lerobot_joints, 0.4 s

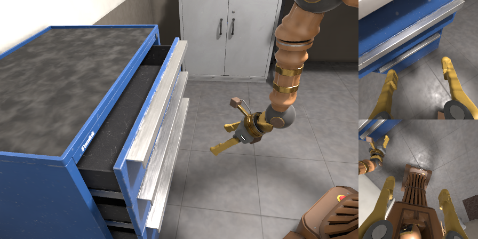R joints 119 1 87 76 118 94 -105, 426 63 995, 0 0 -100, 0 -100 0, 100. L joints 102 13 -1 103 13 48 -1, 505 365 601, 64 30 -71, 42 -91 1, 100. Torso joints 250. Camera 116 772 1137, 65 -42 -63, -58 -81 -6
{"right_j1.pos": 119.1, "right_j2.pos": 1.0, "right_j3.pos": 86.7, "right_j4.pos": 75.5, "right_j5.pos": 117.9, "right_j6.pos": 94.5, "right_j7.pos": -105.2, "right_grip.pos": 100, "left_j1.pos": 101.7, "left_j2.pos": 12.6, "left_j3.pos": -0.5, "left_j4.pos": 102.9, "left_j5.pos": 13.5, "left_j6.pos": 47.7, "left_j7.pos": -1.3, "left_grip.pos": 100, "t1.pos": 249.9}

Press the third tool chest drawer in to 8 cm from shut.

{"done": true}
